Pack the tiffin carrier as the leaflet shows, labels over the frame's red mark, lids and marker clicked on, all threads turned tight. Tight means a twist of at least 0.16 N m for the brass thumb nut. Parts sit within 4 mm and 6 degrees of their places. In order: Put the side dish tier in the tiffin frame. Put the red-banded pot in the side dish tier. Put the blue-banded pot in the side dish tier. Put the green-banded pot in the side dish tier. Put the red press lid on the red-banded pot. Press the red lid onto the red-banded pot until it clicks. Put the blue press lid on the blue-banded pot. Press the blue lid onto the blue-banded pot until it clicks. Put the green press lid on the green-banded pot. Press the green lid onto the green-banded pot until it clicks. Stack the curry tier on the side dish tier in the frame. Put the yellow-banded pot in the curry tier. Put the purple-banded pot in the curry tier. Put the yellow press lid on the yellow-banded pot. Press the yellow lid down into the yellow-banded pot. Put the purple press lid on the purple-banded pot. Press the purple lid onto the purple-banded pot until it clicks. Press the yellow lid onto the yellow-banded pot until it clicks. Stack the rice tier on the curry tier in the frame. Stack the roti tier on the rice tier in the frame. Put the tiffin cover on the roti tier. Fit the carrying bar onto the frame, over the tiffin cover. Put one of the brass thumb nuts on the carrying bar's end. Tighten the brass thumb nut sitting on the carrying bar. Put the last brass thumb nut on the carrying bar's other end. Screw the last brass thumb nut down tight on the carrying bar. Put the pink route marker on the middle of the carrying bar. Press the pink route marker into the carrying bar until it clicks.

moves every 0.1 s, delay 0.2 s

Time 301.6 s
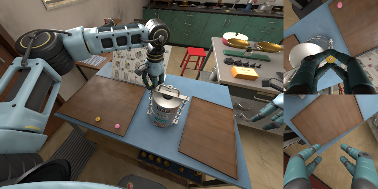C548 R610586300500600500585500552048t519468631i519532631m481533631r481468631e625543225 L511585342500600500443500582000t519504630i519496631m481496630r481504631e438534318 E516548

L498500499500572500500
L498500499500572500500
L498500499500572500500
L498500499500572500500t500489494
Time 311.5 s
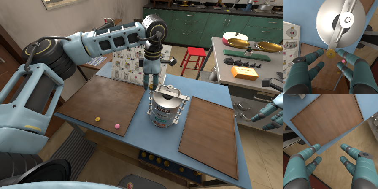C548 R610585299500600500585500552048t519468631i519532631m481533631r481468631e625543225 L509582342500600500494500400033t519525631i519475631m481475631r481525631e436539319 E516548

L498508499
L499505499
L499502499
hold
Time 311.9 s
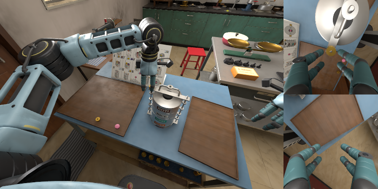C548 R610585299500600500585500552048t519468631i519532631m481533631r481468631e625543225 L506584343500600500494500400034t519525631i519475631m481475631r481525631e434540319 E516548

hold
L499500500500507500500
L500501501500513500500t500495500i500505500m500505500r500495500
L500501500500512500500
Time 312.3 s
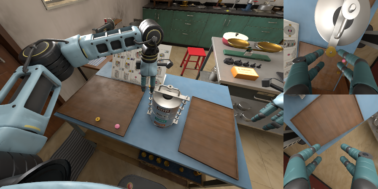C548 R610585299500600500585500552048t519468631i519532631m481533631r481468631e625543225 L506585343500600500494500400034t519525631i519475631m481475631r481525631e434540319 E516548

Lt500495500i500505500m500505500
Lt500495500i500505500m500505500r500496500
L499499499t500495500i500505500m500505500r500496500
Lt500499500i500501500m500505500r500496500
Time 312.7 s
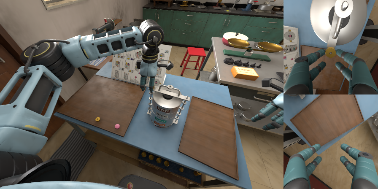C548 R610585299500600500585500552048t519468631i519532631m481533631r481468631e625543225 L507586343500600500482500402024t519520631i519480631m481480631r481520631e435541319 E516548

Lm500505500r500496500
Lt500500499m500505500r500496500
Lm500505500r500496500
Lm500505500r500496501
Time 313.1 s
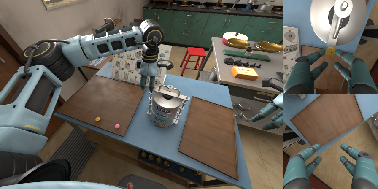C548 R610585299500600500585500552048t519468631i519532631m481533631r481468631e625543225 L507585343500600500482500402023t519519632i519480632m481485631r481516631e435541319 E516548

Lm500505500r500496500
Lm500505500r500495500
Lm500505500r500494500
hold
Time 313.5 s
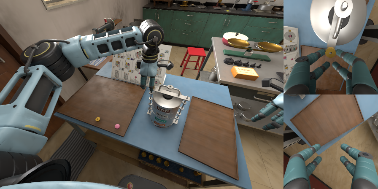C548 R610585299500600500585500552048t519468631i519532631m481533631r481468631e625543225 L507585343500600500482500402023t519519631i519480632m481492631r481511631e435541319 E516548

Li500503499m500501499r500499499
Lt500490497i500517494m500514492r500486493
Lt500481492i500530486m500527482r500474483
Lt500475487i500537478m500534474r500467475
Lt500476488m500533475r500468476
hold
Lr500468477
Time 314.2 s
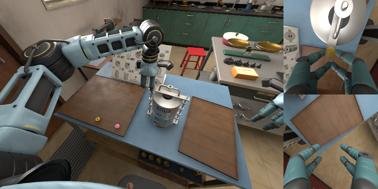C548 R610585299500600500585500552048t519468631i519532631m481533631r481468631e625543225 L507586343500600500482500402018t518517630i519482631m481496630r481506630e435541319 E516548

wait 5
L499499500500504500500
L499499501500508500500
L499499501500510500500
L499499501500511499500
L499499501500511499500
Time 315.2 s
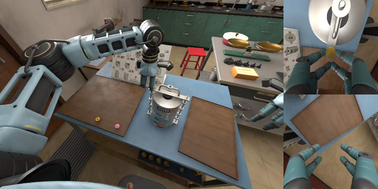C548 R610585299500600500585500552048t519468631i519532631m481533631r481468631e625543225 L507586343499600500476500403018t519517630i519483631m481496630r481506630e435541319 E516548

L500499501500512500500
L500499501500512500500
L500499501500512500500
L500499501500512500500
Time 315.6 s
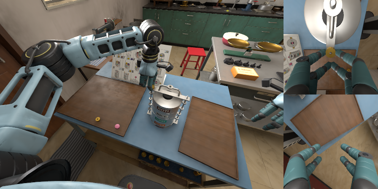C548 R610585299500600500585500552048t519468631i519532631m481533631r481468631e625543225 L507586344500600500463500407018t519517630i519483631m481496630r481506630e435541319 E516548

L500499501500511500500
L500499501500511500500
L500499501500511499500
L500499501500509499500
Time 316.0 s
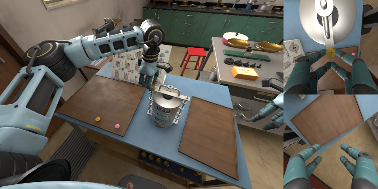C548 R610585299500600500585500552048t519468631i519532631m481533631r481468631e625543225 L507586344499600500451500413018t519517630i519483631m481496630r481506630e436541319 E516548

L500499500500507500500
L500499500500505500500
L500499500500505500500
L500499500500505500500
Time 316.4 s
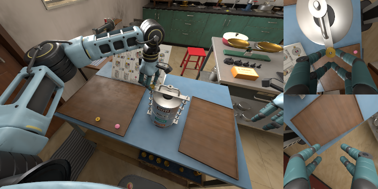C548 R610585299500600500585500552048t519468631i519532631m481533631r481468631e625543225 L508586345500600500443500418018t519517630i519482631m481496630r481506630e436541319 E516548

L500499499500505500500
L499499499500504500500
L500499499500504500500
L500499499500505500500
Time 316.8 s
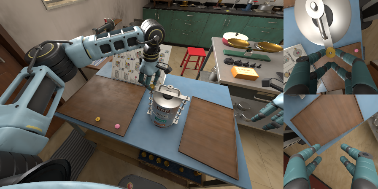C548 R610585299500600500585500552048t519468631i519532631m481533631r481468631e625543225 L508586345500600500439500421018t519517630i519482631m481496630r481506630e437541319 E516548

L500499499500505500500
L500499499500505499500
L499499499500499500500i501537478
hold
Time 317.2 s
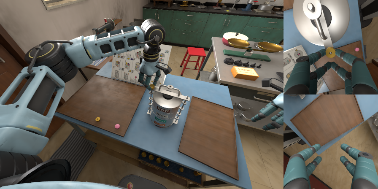C548 R610585299500600500585500552048t519468631i519532631m481533631r481468631e625543225 L508586345499600500435500424018t520517630i519482631m481496630r481506630e437541319 E516548

Lt499477489i501537478
Li501536478
Li501536478
Lt499484493i501527486m500524484r500476485
Lt500495498i500508497m500508496r500493496
Lt500501500i500499500m500499500r500501500
Lt500503500i500497500m500497500r500503500
L499499499t500505500i500495500m500494500r500506500
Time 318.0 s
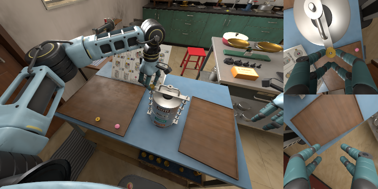C548 R610585299500600500585500552048t519468631i519532631m481533631r481468631e625543225 L508586345499600500437500423020t520518630i519482631m481496630r481507630e437541319 E516548

Lt499508500i500493499m500484500r500513500
Lt499506501i500495500r500513501
Lt499500501i500499500m500488501
L499496499i500502500
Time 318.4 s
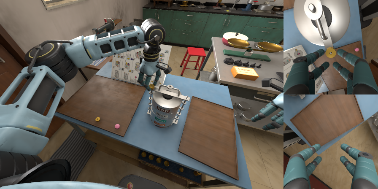C548 R610585299500600500585500552048t519468631i519532631m481533631r481468631e625543225 L508585345499600500436500423033t519525630i519476631m481486631r481516631e437541319 E516548

L499484499
L498471499t500501500i500499500m500496500r500504500
L498458499500498500500t500502500
L497455499500495500500
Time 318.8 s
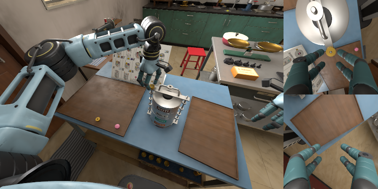C548 R610585299500600500585500552048t519468631i519532631m481533631r481468631e625543225 L508584345499600500436500423031t519524631i519476631m481478631r481522631e437541319 E516548

L490470497500493500500
L480492495500491500500
L465515492500487500500
L452529489500484500500
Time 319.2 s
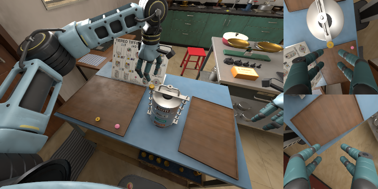C548 R610586299500600500585500552048t519468631i519532631m481533631r481468631e625543225 L506570345499600500441500419034t519525631i519475631m481474631r481525631e438535318 E516548

L444540487500482500500
L441546486499481500500
L441550486499480500500
L442551486499479500500
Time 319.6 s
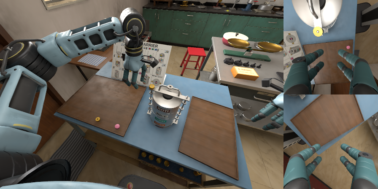C548 R610585299500600500585500552048t519468631i519532631m481533631r481468631e625543225 L493578342500600501455501411035t519525631i519475631m481474631r481526631e422540316 E516548

L442551486499479500500
L442550485499480500500
L442550485499480500500
L443549486499480500500
